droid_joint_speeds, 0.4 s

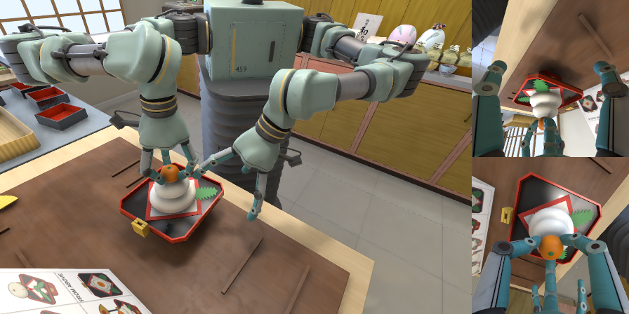R joints 90 55 -81 116 -129 122 70, 438 -276 164, 1 -1 -100, -64 77 -1, 33, tips 0 -24 146, 24 12 146, -19 12 145. L joints 91 5 -91 86 -103 79 77, 473 -145 139, -7 -40 -91, 93 31 -21, 142, tips 0 82 146, 71 -41 147, -71 -41 146. Torso joints 330. Base. Camera 825 -236 515, -75 20 -63, 22 97 5

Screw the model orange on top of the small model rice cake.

[0.03, -0.01, -0.04, -0.01, 0.03, -0.03, -0.24, 0.87, 0.000, 0.000, 0.000, 0.000, 0.000, 0.000, 0.000, 0.000, 0.000, 0.00, 0.00, 0.00, 0.00, 0.00, 0.00, 0.00, 0.00, 0.000, 0.000, 0.000, 0.000, 0.000, 0.000, 0.000, 0.000, 0.000, 0.000, 0.000, 0.000, 0.000]
